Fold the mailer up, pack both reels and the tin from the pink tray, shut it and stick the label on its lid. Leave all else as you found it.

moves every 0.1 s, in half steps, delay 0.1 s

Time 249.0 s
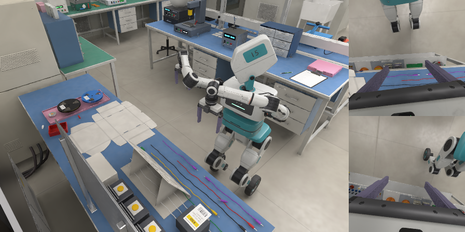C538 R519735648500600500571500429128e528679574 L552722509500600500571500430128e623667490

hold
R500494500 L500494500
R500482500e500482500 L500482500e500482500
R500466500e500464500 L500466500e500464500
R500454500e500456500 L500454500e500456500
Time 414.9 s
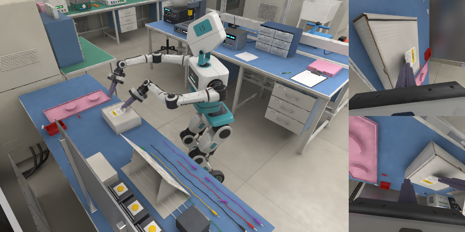C538 R376741620464574443585500447000e466693694 L403751598424559473450421464000e498707555

hold
hold
L504498501
L518482511
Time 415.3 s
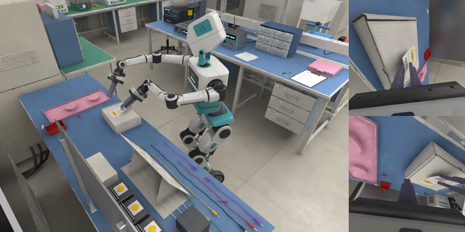C538 R376741620464574443585500447000e466693694 L404751598424559473450421464016e498707555

R503500493 L534464518500500500510e498476492
R511506465 L552454504
R519512433e495494473 L561454480500498500518
R523516418e492492461 L560462454
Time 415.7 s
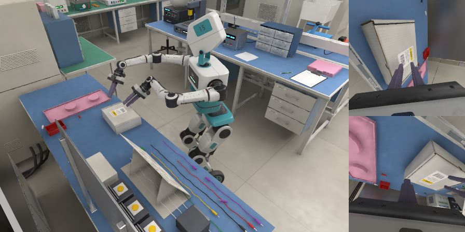C538 R378742615465574443585500447000e466693691 L413743600424559473451421465036e498702549

R524512416 L559472437500500500518
R525516420 L557480430
R525518420 L557482426500498498519
R528526425 L557482426
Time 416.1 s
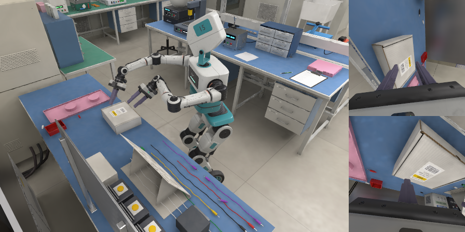C538 R382745599464574443585500447000e465693684 L424737588423559474451420464062e502700535

R528536435 L557480426498498500518
R519540464 L557482426498500500500e545488426
R508532488500500500500 L554484430e547486430
R507504505e500492510 L533490459e528492464
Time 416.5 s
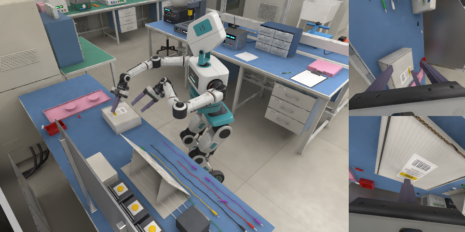C538 R388752585464574443585500447000e465695677 L437733572423559473451420465099e511699519

R517482513 L509496486
R531482524
R543498532
R529514523
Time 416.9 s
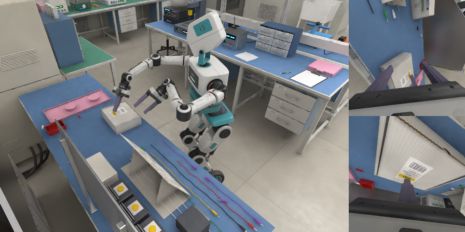C538 R392751588464574443585500447000e465692683 L441732567424559473451420465099e515698513

R512524510
R509508504
R514482511
R531480522e510472539
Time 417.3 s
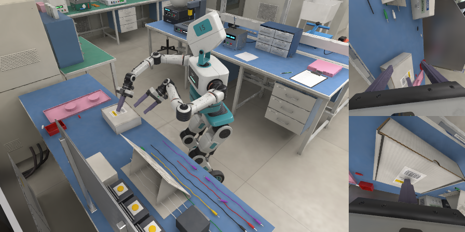C538 R397753592464574443585500447000e466691690 L441732567424559473451420465099e514698513

R543494530
R531516522
R512526508
R502508500
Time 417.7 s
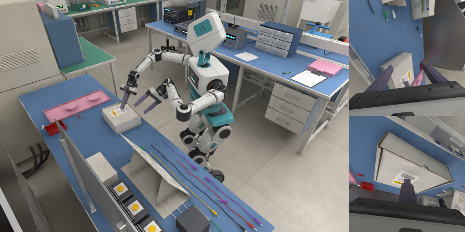C538 R403753597464574443585500447000e467689697 L441732567424559473451420465099e514698513

R500480498
R498480498
R500492500
hold
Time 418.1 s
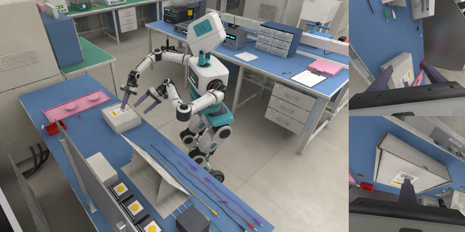C538 R403751596464574443585500447000e467688697 L441732567424559473451420465099e514698513

hold
R487466525500500500537
R474436554500500500540
R475438578500500500540e518480549
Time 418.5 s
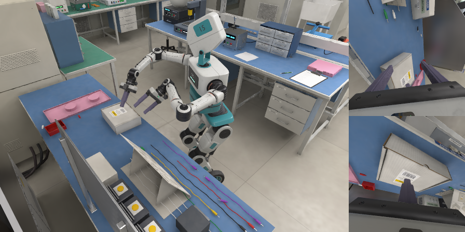C538 R400744602464574443585500447004e468686701 L441732567424559473451420465099e514698513

R483458589500500500540
R487470598500500500540
R488476602500500500540
R488480596500500498535
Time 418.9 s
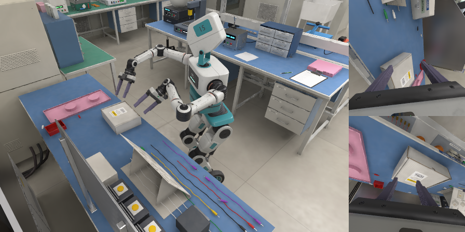C538 R397736623464574443585500447084e474686715 L441732567424559473451420465099e514698513

R490484582e525502542
R493490556e518496527
R496492531
R498498513
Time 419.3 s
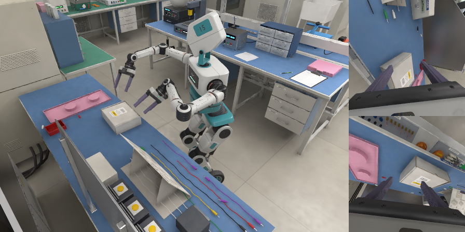C538 R396733637465574443585500447100e478686722 L441732567424559473451420465099e514698513

R499500504
hold
R500500500
hold
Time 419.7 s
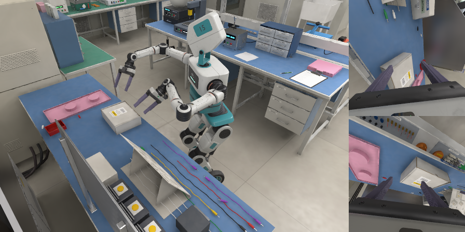C538 R395733637465574443585500447100e478686722 L441732567424559473451420465099e514698513

hold
hold
hold
hold
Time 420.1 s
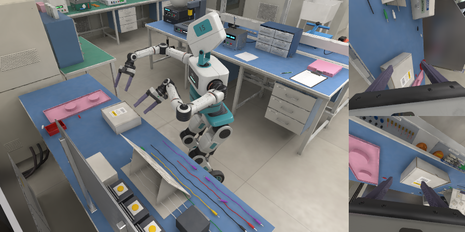C538 R395733637465574443585500447100e478686722 L441732567424559473451420465099e514698513

hold
hold
hold
hold
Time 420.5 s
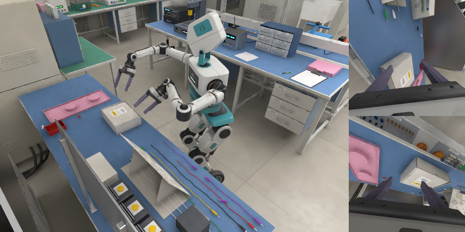C538 R395733637465574443585500447100e478686722 L441732567424559473451420465099e514698513

done
